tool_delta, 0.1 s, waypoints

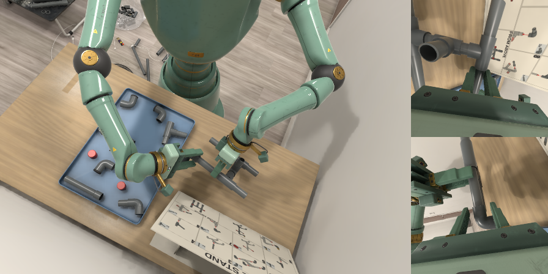R 66 795 244, 84 47 29, -33 84 -43, 46. L 134 790 203, -34 84 -43, -51 -55 -67, 20. Base. Camera 921, 12 92 37, 99 -12 0

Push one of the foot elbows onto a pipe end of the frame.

R501500497500501500500 L500500500500500500480 B500500500
